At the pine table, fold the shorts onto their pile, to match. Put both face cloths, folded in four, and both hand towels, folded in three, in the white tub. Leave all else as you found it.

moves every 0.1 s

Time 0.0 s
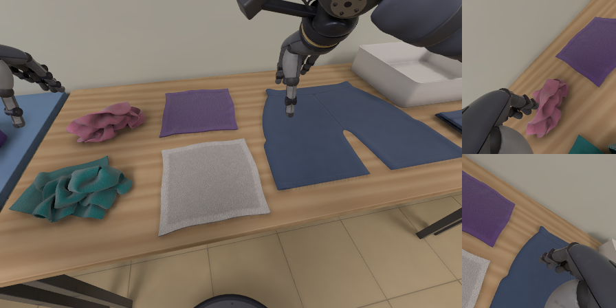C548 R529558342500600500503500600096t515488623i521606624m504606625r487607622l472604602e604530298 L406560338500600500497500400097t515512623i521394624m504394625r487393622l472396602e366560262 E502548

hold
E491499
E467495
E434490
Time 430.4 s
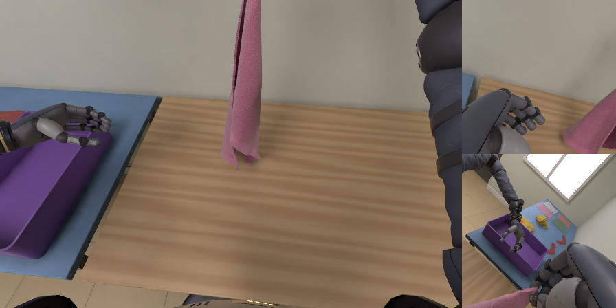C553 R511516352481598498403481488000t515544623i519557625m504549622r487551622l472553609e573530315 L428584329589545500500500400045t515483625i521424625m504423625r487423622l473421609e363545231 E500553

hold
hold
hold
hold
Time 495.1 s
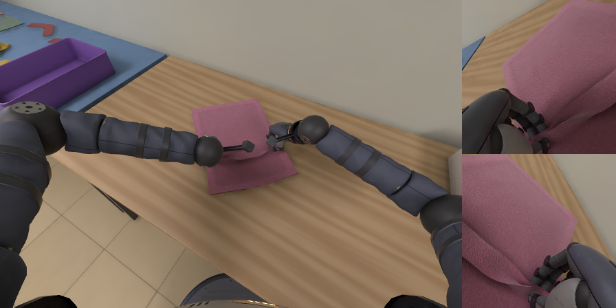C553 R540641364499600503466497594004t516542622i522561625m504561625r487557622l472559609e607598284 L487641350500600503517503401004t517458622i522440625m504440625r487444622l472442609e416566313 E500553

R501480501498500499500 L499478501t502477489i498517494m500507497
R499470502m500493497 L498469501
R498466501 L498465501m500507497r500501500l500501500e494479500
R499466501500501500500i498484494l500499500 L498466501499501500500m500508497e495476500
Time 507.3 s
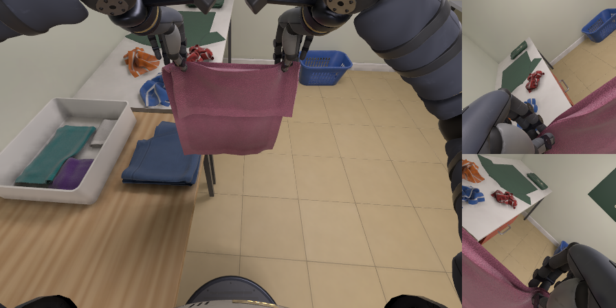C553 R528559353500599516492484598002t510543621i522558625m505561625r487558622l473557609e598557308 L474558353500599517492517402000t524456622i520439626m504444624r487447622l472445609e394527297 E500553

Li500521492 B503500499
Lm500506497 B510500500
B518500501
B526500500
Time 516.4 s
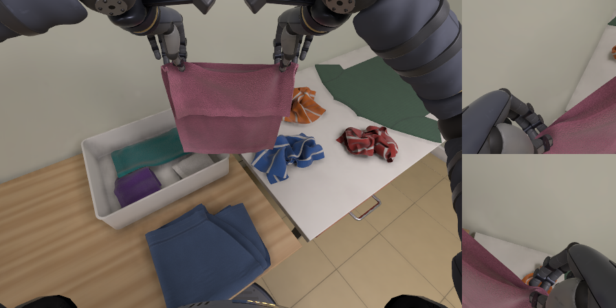C553 R528559353500599516493484598002t514543622i522560626m504561626r487555622l473556609e598557308 L474558353500599517492517402002t521456623i520438626m504442625r487447622l472445609e394527297 E500553

B500500510
B500500523
B500500537
R497500500 L497500499 B500500550
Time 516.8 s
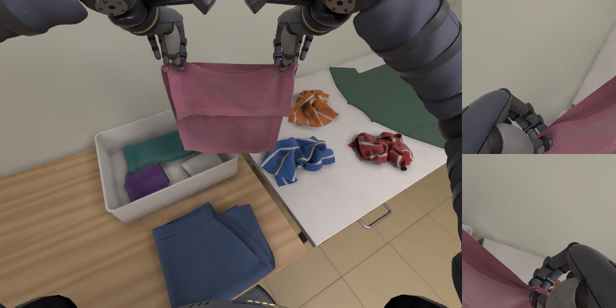C553 R528559353500599516493484598002t514543622i522560626m504561626r487554622l473556609e599557306 L474558353500599517492517402002t521456623i520438626m504442625r487447622l472445609e395527299 E500553

B500500560
R497499500r500499500 L497500499 B500500568
B500500572
B500500574
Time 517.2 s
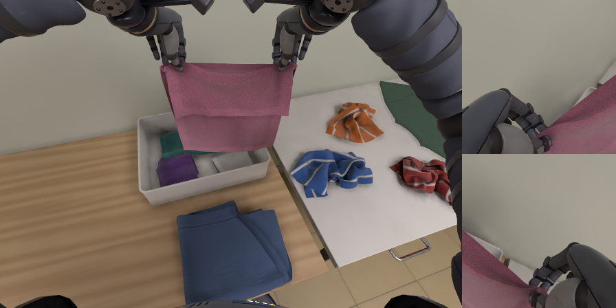C553 R528559353500599516493484599002t515543622i522560626m504561626r487554622l473556609e598556308 L473559353500599517492517402002t520456623i520438626m504442625r487447622l472445609e394527297 E500553

B500500572
R500500499 B500500568
Rl500499500 B500500562
R501500499 L501499500 B500500553
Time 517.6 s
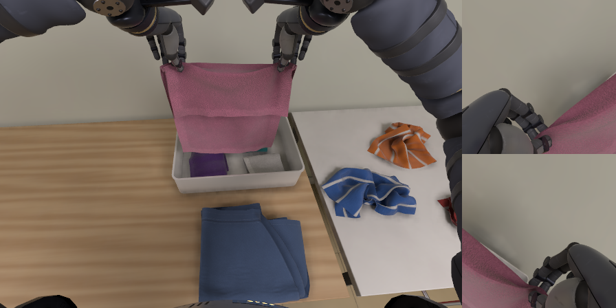C553 R528559353501599516493484599002t516543622i522560626m504560626r487554622l473555609e600556306 L474559353500599517492517402002t519456623i520438626m504441625r487447622l472445609e396527299 E500553

B500500541
B500500527
R503500499m500491496 B500500513
R504500499 L503500500
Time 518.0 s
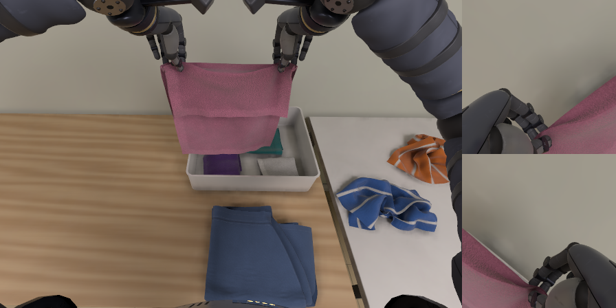C553 R528559353501599516493484599002t516543622i522560626m504560626r487554622l473555609e599557308 L474558353500599517492517402002t519456623i521438626m504441625r487447622l472445609e395527297 E500553

hold
R501499500
hold
hold
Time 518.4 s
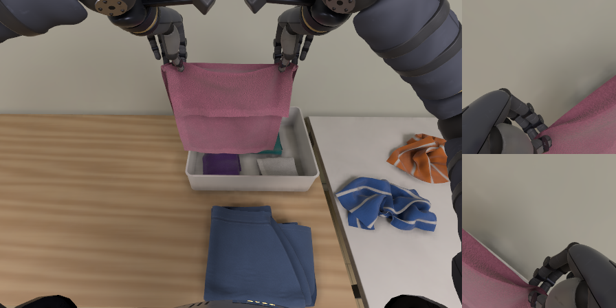C553 R528559353500599516493484599002t516543622i522560626m504560626r487554622l473555609e598557308 L474559353500599517492517402002t519456623i521438626m504441625r487447622l472445609e394527297 E500553

hold
hold
R501500500
hold
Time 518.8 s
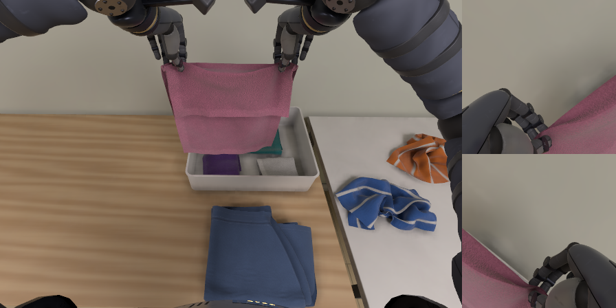C553 R528559353500599516493484598002t516543622i522560626m504560626r487554622l473555609e598557308 L474559353500599517492517402002t519456623i521438626m504441625r487447622l472445609e394527297 E500553

hold
R503500504 L503500504
R508500508e509495495 L507500509499500500500
R513500513499500500500e512490493 L512501514
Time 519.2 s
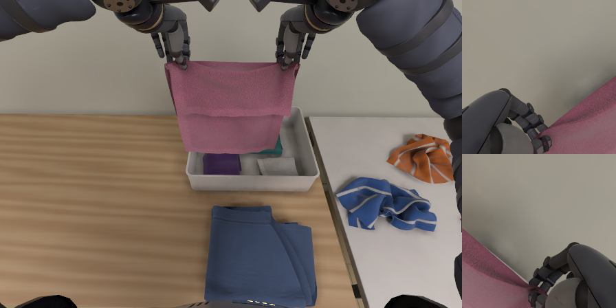C553 R531559355501599516493484599002t516543622i522560626m504560626r487554622l473555609e600556308 L476559355500599516492516402002t519457623i521438626m504441625r487447622l472445609e396527298 E500553

R516501517e512495493 L516501517499500500500
R517501518499499500500e509498494 L516501518
R516501518 L515501518499499500500
R515500518499500501500 L515501518499499500500
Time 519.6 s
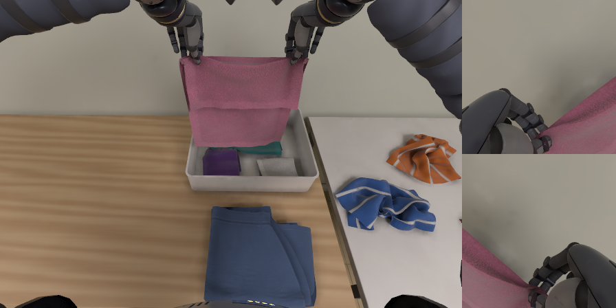C553 R537560363501599514492486599002t516543622i522560626m504560626r487554622l473555609e604555305 L483560363500599514492514401002t519457623i521438626m504441625r487447622l472445609e404527303 E500553

R516501518 L515501518499500500500
R516500518499500500500 L515500518499500500500
R515501517 L515501517499500500500
R512500513 L512501513499500500500
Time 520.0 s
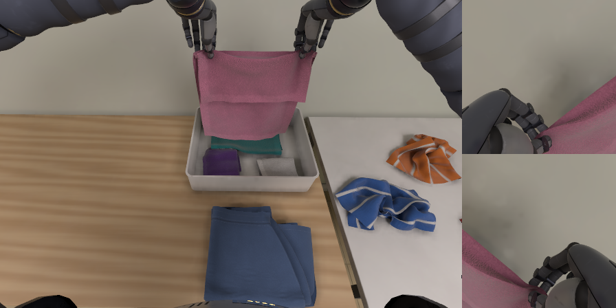C553 R544561371500599512492488599002t516543623i522560626m504560626r487554622l473555609e605556304 L489561371500599512492512401002t519457623i521439626m504441625r487447622l472445609e412527308 E500553

R509500509500500500500 L507500509l500501500
L503499504
hold
hold
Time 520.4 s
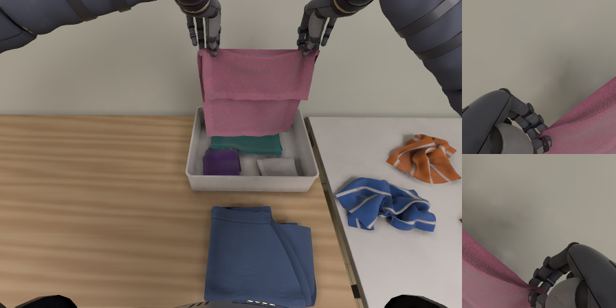C553 R546560372500599512492488599002t516543623i522560626m504560626r487554622l473555609e606556303 L491560372500599512492512401002t519457623i521439626m504441625r487447622l472446609e415527310 E500553

R500500500
Re500500500 Le500499499
R500503500e500503500 L500503500e501502499
R500509500e500510500 L500510500e501510499
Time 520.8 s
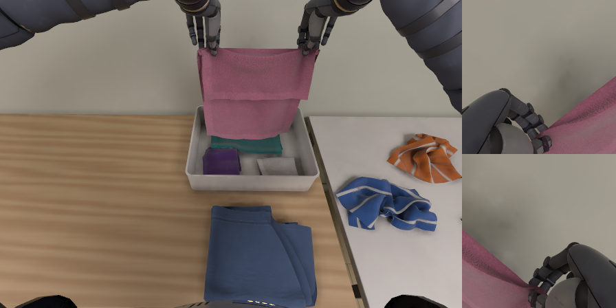C553 R545560372500599512492488599002t516543623i522560626m504560626r487554622l473555609e606555303 L491560372500599512492512401002t519457623i521439626m504441625r487447622l472446609e415526309 E500553

R500517500e500518500 L500518500e500518500
R500524500e501522499 L499524500e500522501
R500525500e501523499 L499525500e499522501
R500522500e501521499 L500521500e500520500
